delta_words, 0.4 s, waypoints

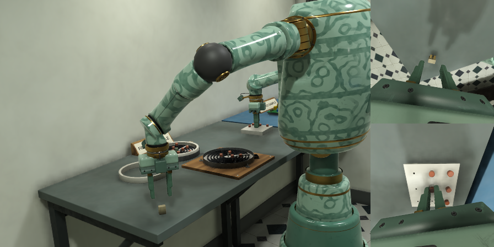R 323 516 2002, 1 100 0, 39 0 92, 11. L -107 483 1145, -1 100 0, 97 1 24, 40. Base. Camera 551, -2 23 97, 100 7 0

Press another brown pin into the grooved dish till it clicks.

R left 15 up 52 near 28 tipaway 0 close 11 L right 0 B500500500
